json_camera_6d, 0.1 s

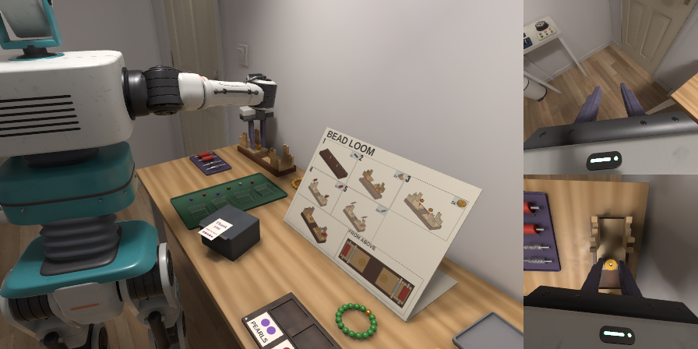R -16 -122 1360, 3 88 47, 91 -22 36, 35. L -823 -258 1098, -1 29 96, 100 -4 2, 46. Camera 586, -2 -88 -47
{"right": {"position": [-0.016, -0.122, 1.360], "rotation": [-0.419, -0.417, 0.806, 0.908, -0.219, 0.358], "gripper": 0.035}, "left": {"position": [-0.823, -0.258, 1.098], "rotation": [-0.044, -0.955, 0.292, 0.999, -0.040, 0.021], "gripper": 0.046}}

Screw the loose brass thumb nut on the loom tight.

{"right": {"position": [-0.016, -0.123, 1.360], "rotation": [-0.785, -0.274, 0.556, 0.619, -0.386, 0.684], "gripper": 0.035}, "left": {"position": [-0.823, -0.258, 1.098], "rotation": [-0.045, -0.955, 0.292, 0.999, -0.040, 0.022], "gripper": 0.046}}
